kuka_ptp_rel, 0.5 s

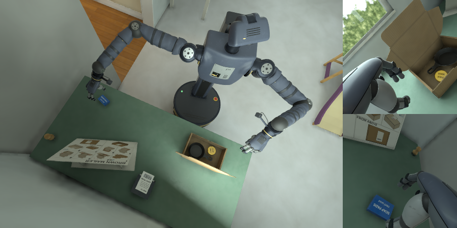R joints 48 104 -68 74 106 -37 -1, 378 -754 912, 0 1 -100, 87 -49 0, 76, tips 15 1 125, 24 92 126, 6 92 125, -10 41 66, -22 40 59. L joints 59 65 -44 121 71 -65 22, 521 221 1021, 18 -11 -98, -85 49 -21, 39, tips 15 -20 124, 24 -74 125, 6 -74 125, -10 -41 66, -21 -40 59. Torso joints 637. Base. Camera 719 -230 1981, -29 -1 -96, -22 97 5

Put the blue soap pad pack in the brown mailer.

R: PTP_REL {A1 -0.40, A2 -1.59, A3 -2.90, A4 -1.42, A5 1.69, A6 3.16, A7 -1.41}
R: GRIP(76.9)
L: PTP_REL {A1 0.06, A2 -0.12, A3 -0.05, A4 -0.01, A5 -0.09, A6 -0.10, A7 0.06}
L: GRIP(39.5)
